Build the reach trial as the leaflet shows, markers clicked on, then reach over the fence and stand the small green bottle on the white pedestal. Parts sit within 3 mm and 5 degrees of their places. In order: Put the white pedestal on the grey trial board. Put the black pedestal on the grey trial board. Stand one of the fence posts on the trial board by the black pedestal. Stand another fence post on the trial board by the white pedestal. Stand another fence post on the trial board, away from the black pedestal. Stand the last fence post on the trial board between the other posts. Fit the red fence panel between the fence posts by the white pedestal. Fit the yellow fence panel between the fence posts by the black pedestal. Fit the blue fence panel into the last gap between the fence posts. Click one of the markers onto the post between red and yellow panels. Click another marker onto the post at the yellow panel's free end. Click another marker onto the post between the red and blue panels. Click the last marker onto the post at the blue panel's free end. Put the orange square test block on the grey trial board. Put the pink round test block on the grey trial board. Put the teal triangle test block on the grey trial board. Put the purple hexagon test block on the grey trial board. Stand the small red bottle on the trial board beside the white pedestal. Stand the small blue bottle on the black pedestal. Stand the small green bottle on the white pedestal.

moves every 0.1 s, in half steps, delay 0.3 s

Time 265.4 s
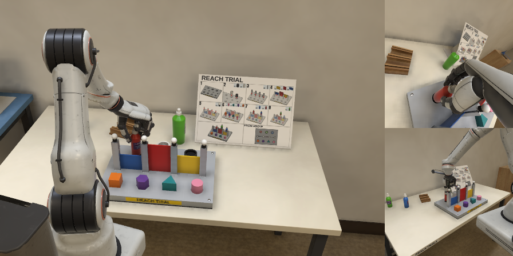C534 R449716550499600500583500556030t521539676i534590677m509590678r486560580l469559572e432584447

R503508497
R501508496
R500508497
R500508497
R501510499
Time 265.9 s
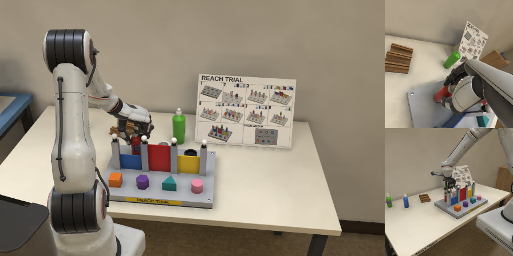C534 R449719550501600500583499556030t521539676i534590677m509590678r486561579l469559572e431586450

R503510497
R501508499
R500508497
R500508497
hold
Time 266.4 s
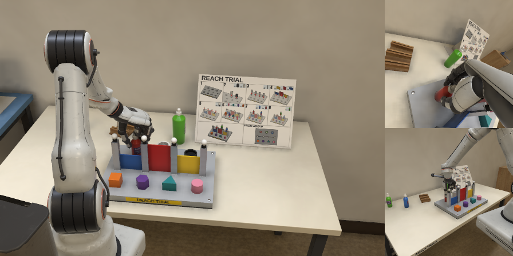C534 R449722550501600500583499556030t521539676i534590677m509590678r486561579l469559572e431587452

hold
hold
Rt501523494i498488497m500488496
Rt500507499i499497499m500496499
Rt500499500i500501500m500501500
Rt500499500i500502500m500501500
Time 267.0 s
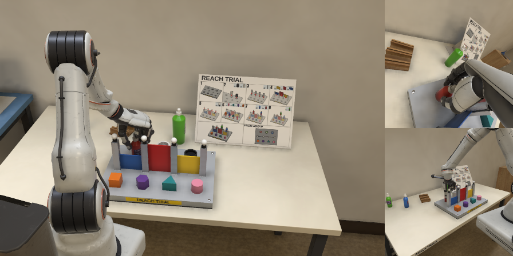C534 R449724550501600500583499556030t521539676i534590677m509590678r486561579l469559572e431587453

Rt500499500i500502500m500502500
Rt500498500i500502500m500502500
Rt500495500i500506500m500508500r500499502l500499502
Rt500490500i500512500m500513500r500498506l501497504
Rt500486500i500516500m500515500r500495507l501497507
Ri500512500m500511500r500498508l501499504
Ri500507500r500500505l500500502
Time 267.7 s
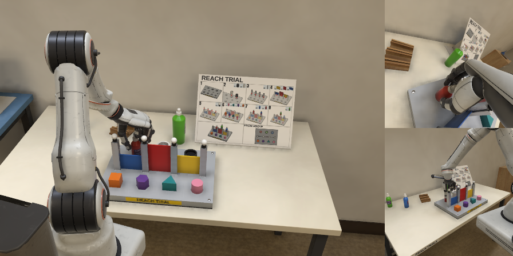C534 R449724550501600500583499556040t521534677i534595678m509596678r486561580l469559573e431587453

Rr500501505l500500502
Rr500500503
R501498499r500500503l501500502
Rr500499502l501500502
Rl501500502
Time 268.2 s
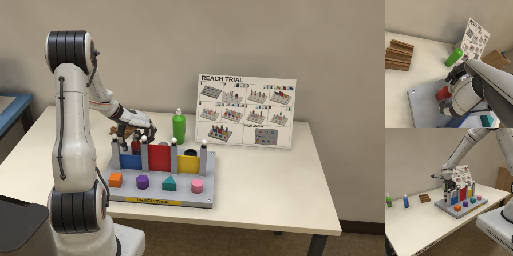C534 R449724550501600500583499556070t521521677i534612678m509612678r486558590l469556580e431587453

Rl500500503
hold
R500494497
R500484497
R501474499
R501468499
R503466497
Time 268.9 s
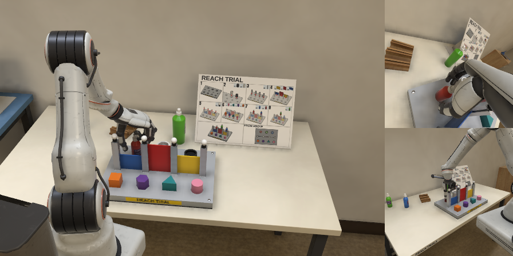C534 R449723550501600500583499556070t521520677i534612678m509612678r486557594l469556584e431587453

R501466496
R500466497
R501468499
R501466499
R501466499
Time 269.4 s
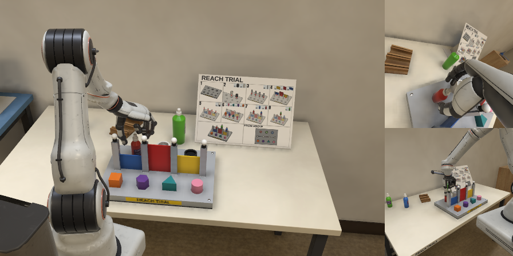C534 R449715550501600500583499556070t521520677i534612678m509612678r486557594l469556585e431584448

R495464503
R477466517500498500500
R454470534500496500500
R431478551500492500500
R418484561500488500500
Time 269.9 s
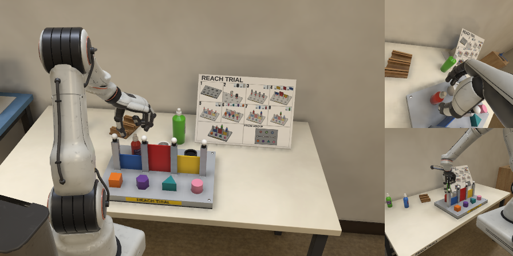C534 R448706551501600500583499556070t521520677i534612678m509612678r486557594l469556585e432582443

R414490566500486500500
R414492566500486503500
R412494566500486503500
R413494567501486501500
R413496567501484501500
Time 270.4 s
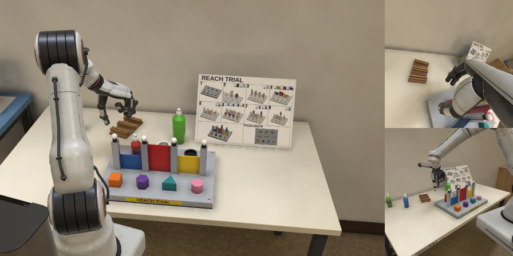C534 R428702566501600500577499564070t521520677i534612678m509612678r486557594l469556585e426587451

R414498566503484503500
R413498564503486503500
R414500566504486501500
R416502567504484501500
R417506563503486503500
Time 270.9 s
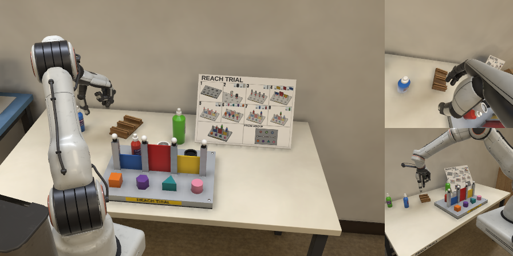C534 R404702585501600499568500573070t521520677i534612678m509612678r486557594l469556585e416598464

R429510555503490503500
R447512541503494503500
R468514527
R483514517
R492514506
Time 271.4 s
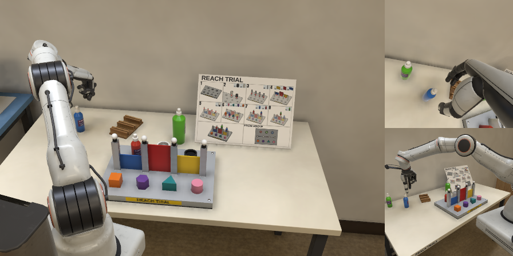C534 R383704602501600499559501581070t521520677i534612678m509612678r486557594l469556585e406618477

R499512501
hold
hold
hold
hold
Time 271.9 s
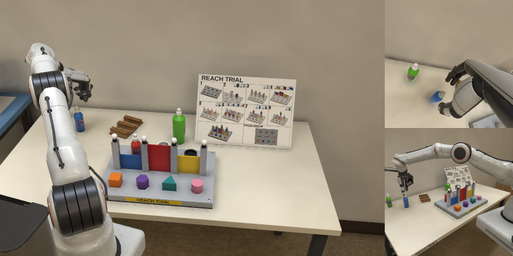C534 R379708605500600500559500581070t521520677i534612678m509612678r486557594l469556585e403626481

hold
R501508499t500504500i500497500m500496499
R501522499501498499500t500505500i500495500m500494499
R501540499t500505500i500495500m500495500
R501550499500500500500t500504500i500495500m500496500
R501550499t500504500i500495500m500496500
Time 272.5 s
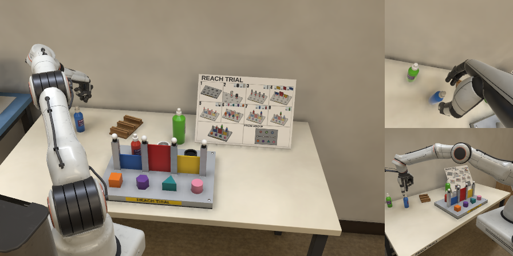C534 R379710605500600500559500581066t521522677i534610678m509609678r486557594l469556585e403627481

R501540499t500504500i500495500m500495500
R503528497t500504500i500495500m500495500
R503520497t500504500i500495500m500495500
R501512499t500504500i500495500m500495500
R500510497t500504500i500495500m500495500
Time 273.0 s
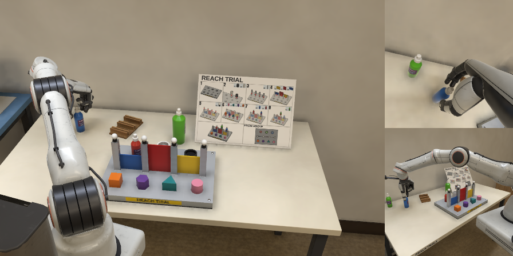C534 R379722605500600500558500581052t521529677i534602678m509602678r486557594l469556585e403631482

Rt500504500i500495500m500495500
Rt500505500i500495500m500495500
Rt500505500i500495500m500495500
Rt500505500i500495500m500495500
Rt500501500i499500500m500499500
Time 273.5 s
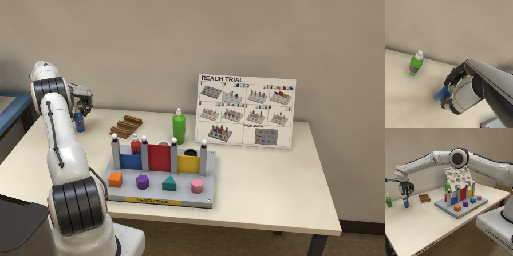C534 R379726605500600500558500581037t522535677i534594678m509594678r486557594l469556585e402633483

Rt501514496i499495498m500494497r500500498l501500498
Rt502527492i498489496m499489495r500500496l501500496
Rt503535488i498484495m499484493r500500496
Rr500500496l501501496
Ri498483495m500483493r500500496l501501497
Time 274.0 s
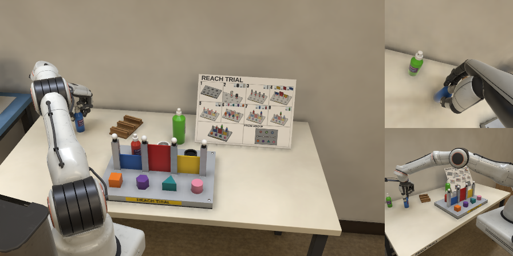C534 R379726605500600500558500581031t522538676i534591678m509591678r486557593l470556583e402633483

R503494497r500500496l501501497
R504484496r500501496l500501497
R510472495
R532462483500498500500r499501496l500501497
R556458470500496500500
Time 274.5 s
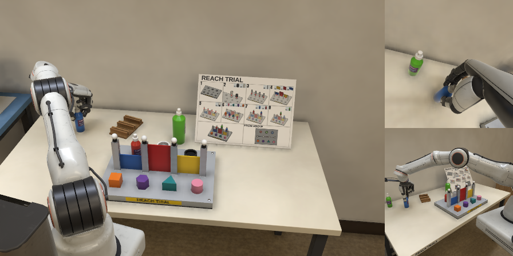C534 R379725605500600500558500581030t522540676i535590678m509591678r486557586l470557577e402633483

R579456460500494500500r499501497l500501497
R591460455500490500500
R598464451500486500500r500502498
R596468449497484500500
R596468452497484500500
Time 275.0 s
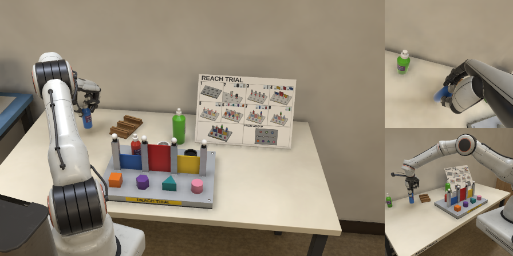C534 R392716599500600501555499584030t522540676i535590678m509591678r486558581l469559573e409617477

R598470453499484499500r499502499
R598470451500484500500
R596472449500484500500
R598472451499484499500
R599474452497484500500
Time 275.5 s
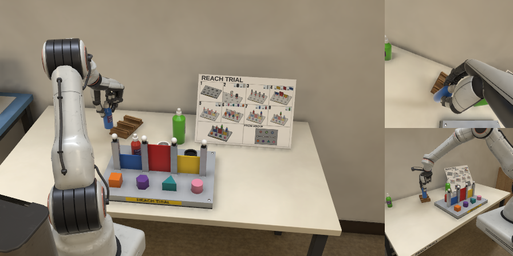C534 R418708586500600501541499591030t522540676i535590678m509591678r486560579l469559572e424597464

R599472452499484501500
R598472451500484500500
R591474455499484499500
R585478458497486500500
R581478460499486501500
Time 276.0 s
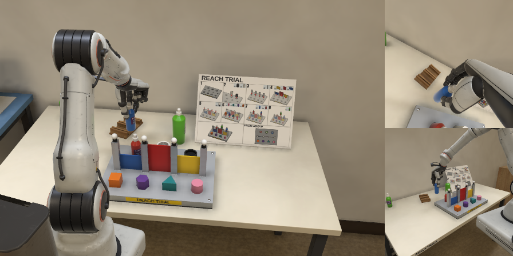C534 R444701573500600501526499596030t522540676i535590678m509591678r485561579l469559572e436586451

R581478457500486500500
R584478457499484499500
R587482457499484499500
R591486455499484499500
R595490451499484501500
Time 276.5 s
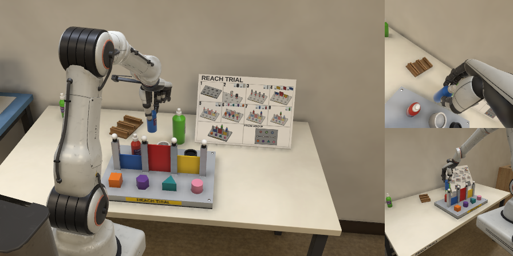C534 R467696562500600501513499599030t522540676i535590678m509591678r485561579l469559572e444581441

R599496449499484501500
R598510451499486499500
R588526455499488499500
R563540468
R540548479499496499500
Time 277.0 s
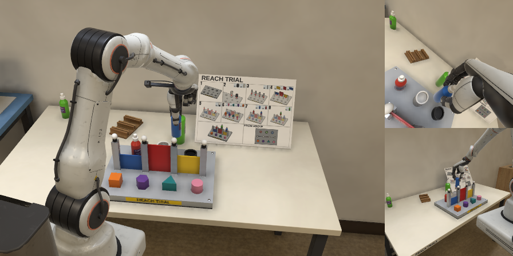C534 R492694550499600501498499600030t522540676i535590678m509591678r485561579l469559572e452581437

R515542489
R504532496
R499518499
R499512499
R499504499
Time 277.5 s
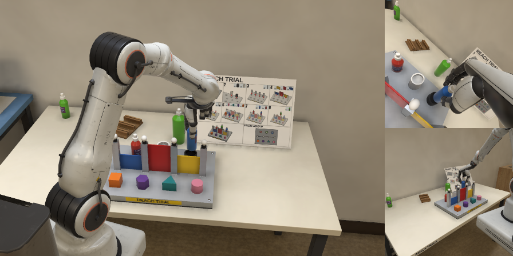C534 R504704544499600500492500600030t522540676i535590678m509591678r485561579l469559572e460585440

hold
hold
hold
R500498497
hold
hold
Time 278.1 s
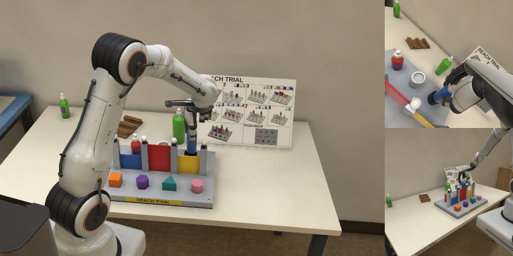C534 R504707544500600500493500600030t522540676i535590678m509591678r485561579l469559572e461585441

hold
hold
hold
R497498500
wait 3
R499500499501500501500
R499504499
R497508497503500503500
R496508499
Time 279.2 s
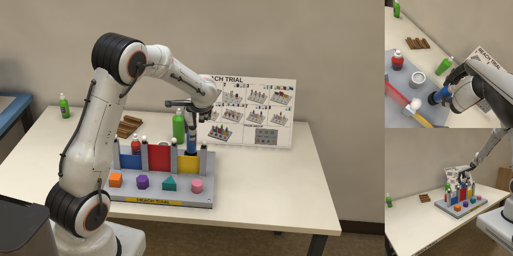C534 R504707544500600500493500600030t522540676i535590678m509591678r485561579l469559572e461585441

R499508499
R499510499
R499510499
R499510499
R500508497
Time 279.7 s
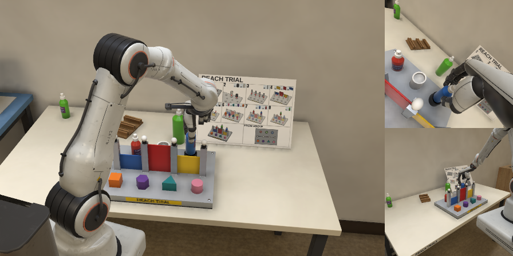C534 R503709544498600501493498600030t522540676i535590678m509591678r485561579l469559572e462586442

R500508497
hold
R499500499
hold
hold
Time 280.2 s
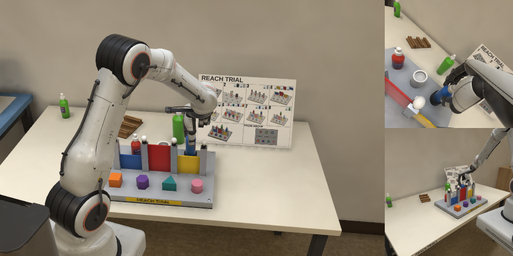C534 R503713544498600501493498600030t522540676i535590678m509591678r485561579l469559572e463587443

Rt502520495i498490497m499489496
Rt500503499i500498499m500498499
Rt500499500i500501500m500501500l500500501
Rt500499500i500502500m500502500l500500501
Rt500499500i500502500m500502500l501500500
Rt500498500i500502500m500502500l501500500
Rt500493500i500508500m500508500r500498503l501498503
Rt500489500i499513500m500512500r501496505l500499504
Rt500485500i499516500m500515500r501498508l500499505
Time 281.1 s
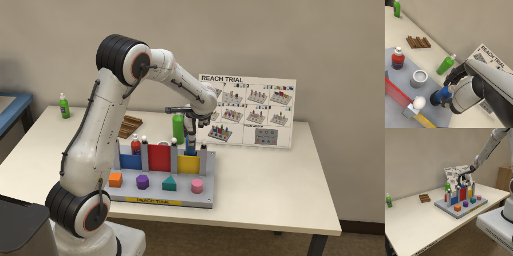C534 R503713545498600501493498600035t522537676i535593678m509594678r485561579l468559573e463587444

Rt500490500i499511500m500511500r500499505l501499503
Rr500500503l502497505
Ri500502500r500500503l501498506
Rr500500503
Rr500500503
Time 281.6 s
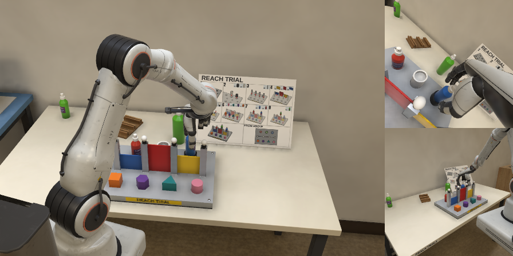C534 R503713544498600501493498600067t522522676i534610678m509611678r486558587l469557578e463587444

Rr500500503
Rr500500503l501500501
hold
hold
R501494499
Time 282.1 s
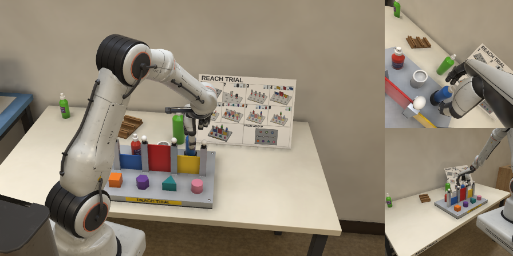C534 R503713544498600501493498600071t522520676i534612678m509613678r486557592l469555584e463587444

R500484497
R499472499
R499466499
R500466500
R500468497499500501500
R500466497
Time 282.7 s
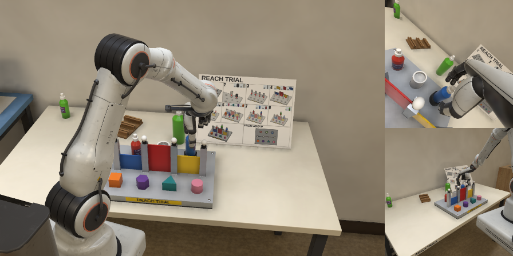C534 R503710544498600502493498600071t522520676i534612678m509613678r486557594l470555585e462586442

R500466497
R499466499
R499466499
R488466505
R467466519
